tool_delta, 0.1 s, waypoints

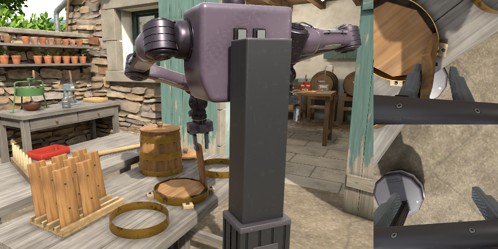R 462 272 1474, -1 100 0, 96 1 27, 110. L 62 379 1384, 7 100 7, 95 -9 29, 40. Base. Camera 594, 0 19 98, 100 1 0

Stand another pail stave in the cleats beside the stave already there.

R501500500500500499500 L500500462 B500500500
